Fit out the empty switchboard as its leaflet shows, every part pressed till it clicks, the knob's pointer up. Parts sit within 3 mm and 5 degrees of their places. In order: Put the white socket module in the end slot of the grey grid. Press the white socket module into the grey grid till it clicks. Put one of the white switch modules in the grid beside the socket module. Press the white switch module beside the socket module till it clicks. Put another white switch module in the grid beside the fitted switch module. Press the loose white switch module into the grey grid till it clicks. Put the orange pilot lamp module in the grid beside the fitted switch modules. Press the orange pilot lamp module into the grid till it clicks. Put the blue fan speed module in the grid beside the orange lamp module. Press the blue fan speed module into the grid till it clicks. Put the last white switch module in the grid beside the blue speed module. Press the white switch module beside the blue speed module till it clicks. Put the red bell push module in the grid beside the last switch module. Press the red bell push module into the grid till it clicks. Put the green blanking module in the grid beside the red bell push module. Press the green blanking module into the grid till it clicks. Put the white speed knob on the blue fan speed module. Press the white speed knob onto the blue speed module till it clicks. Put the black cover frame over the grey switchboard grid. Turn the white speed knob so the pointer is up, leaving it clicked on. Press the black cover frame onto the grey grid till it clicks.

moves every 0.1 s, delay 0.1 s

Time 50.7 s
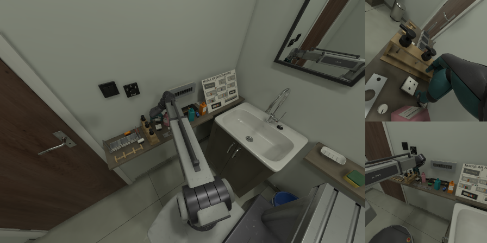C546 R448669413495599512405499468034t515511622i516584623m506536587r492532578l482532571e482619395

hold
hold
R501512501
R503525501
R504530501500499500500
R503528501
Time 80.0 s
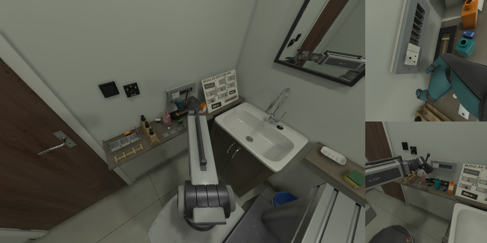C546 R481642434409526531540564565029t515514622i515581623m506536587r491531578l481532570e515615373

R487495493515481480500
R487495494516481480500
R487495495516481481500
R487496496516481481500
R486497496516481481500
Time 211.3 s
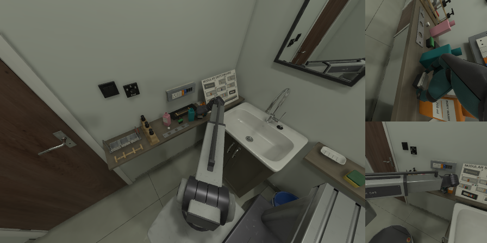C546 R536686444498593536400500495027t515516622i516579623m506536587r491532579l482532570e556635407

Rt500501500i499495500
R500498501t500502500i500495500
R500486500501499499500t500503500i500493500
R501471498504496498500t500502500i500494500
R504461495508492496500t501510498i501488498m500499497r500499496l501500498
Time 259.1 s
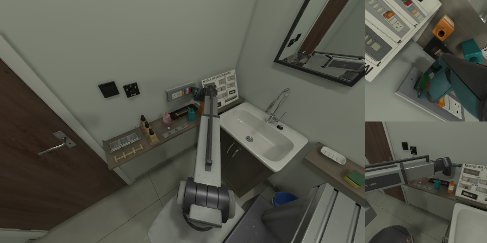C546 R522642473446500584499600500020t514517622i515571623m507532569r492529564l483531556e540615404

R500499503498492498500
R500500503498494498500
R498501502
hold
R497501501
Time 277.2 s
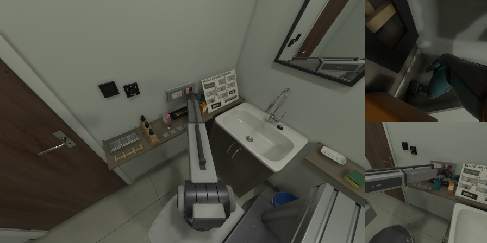C546 R550680485579561508483509598016t515530622i516585623m506536587r491531579l482532570e516641429

R513506496496508497500t499503500
R513506496496507497500t500504500
R513505496496507497500t500504500
R513504495497506498500
R508502497498504499500t500502500
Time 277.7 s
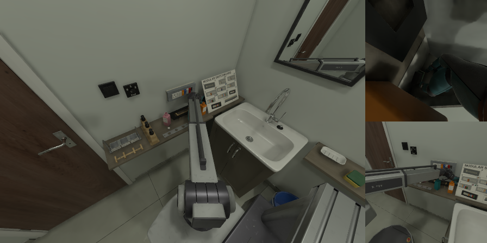C546 R557683482582557493496517598010t515536622i516585623m506536587r491531579l482532570e518643434

Rt501502498i500494500m500500499r500500499l501500500
Rt501509495i500486500m500499496r501499496l501500497
Rt502515493i501480499m501498496l502499496
Rt502515494i502482499m501498496r500499496
Rt500509497i501490498m500498496r500499496l502500496
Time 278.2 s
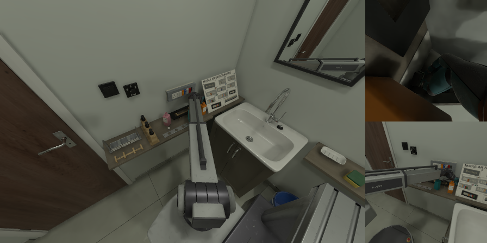C546 R560684481582557489500519598000t516544618i516572623m506536584r492531576l482532568e519643435

Rt498498502i499505500m500498496r500499496l501499496
Rt498494503i499509501m500498496r500499496l501499496
Rt497490504i498507501m500501504r500501505l499501507
Ri499501501
Ri499498500m500501504l499502507
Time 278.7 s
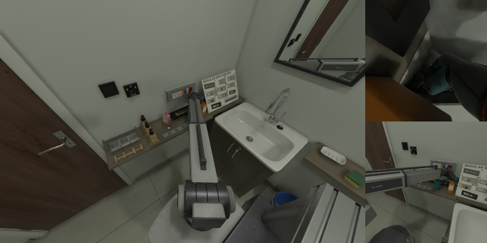C546 R560684481582557489500519598000t517542620i516570623m506535583r492530573l483530564e519643435

Ri500496500
Ri501494499
hold
hold
Ri500501500
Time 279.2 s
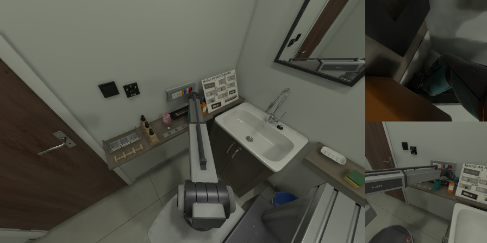C546 R560684481582557489500519598000t515538622i516563622m506536587r492531578l482532570e519643435

Ri499503501
hold
Ri499500500
Ri501496500
hold
Ri500498500
Ri500497499
Ri500495499
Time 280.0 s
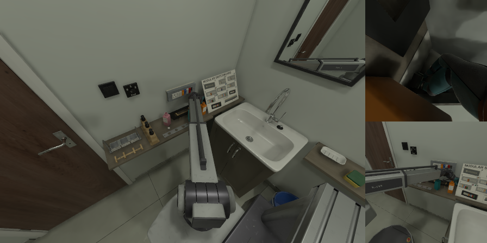C546 R560684481582557489500519598000t515537622i516562622m506536587r492531578l482532570e519643435

Ri500497500
Ri499503501
Ri500502500
R500500500i500497499
R501500499500501498500t501506498i501493499m500500499r500500499l501500500
R501499497499503497500t500501500i499507501m500500501l500500501
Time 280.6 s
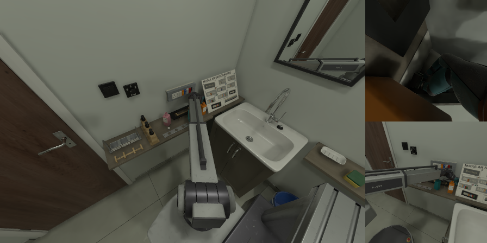C546 R560684481582557489500519598000t515537622i516560622m506536587r492531578l482532570e519643435

R502499496499504497500i499506501m500500501
R502499496499504497500i500502501
R502500496499504497500t500499500i500498500l500501500
R501501497499504497500i500499500
R501501498i500498500
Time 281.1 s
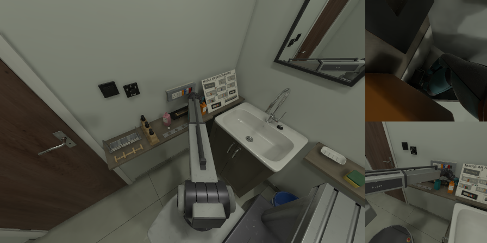C546 R561683479584552483507520598000t515538622i516562622m506536587r492531578l482532571e518644436

R500502499500501498500t500501500i500499500
R500503500500501499500t501508497i502491498m500499498r500500498l501500499
R499503500t500501500i500499500m500500499r499500500l501500501
R499503500t500501500i500499500
R499503500t499497501r500500501l500500501
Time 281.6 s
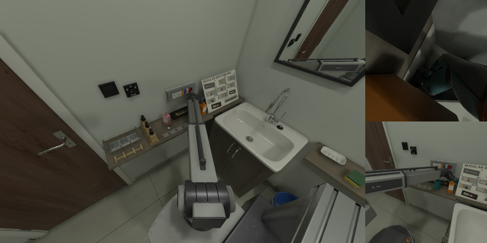C546 R562685478584550481510520597000t516541621i517556621m506536586r492531577l482532570e517646437

R498502501500499501500
R497502502500498502500
R495501503501497503500
R493501504501496504500
R492501504501495505500
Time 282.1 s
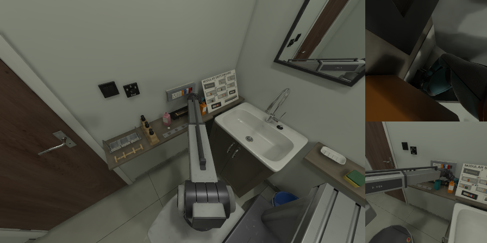C546 R561685479584552483508520598000t515538622i517556621m506536586r492531578l481532571e517646436

R493501505501495505500i500503501
R494501504501496504500
R495502504501497504500i499504501
hold
R499502501
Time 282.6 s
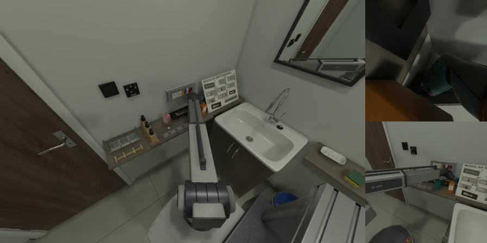C546 R558685481581558490499518598000t515538622i517557621m506536586r492531578l481532571e518644435

Ri499503501
hold
hold
R501500500t501501500
R502498499
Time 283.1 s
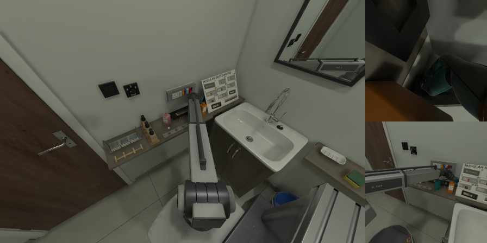C546 R557685481580559491499518598000t515538622i516558621m506536586r492531578l481532571e518643434

R503496499
R502495500i500501500
R503496502501499499500t499500500i500498500
R505499503501498498500
R507500504502497497500
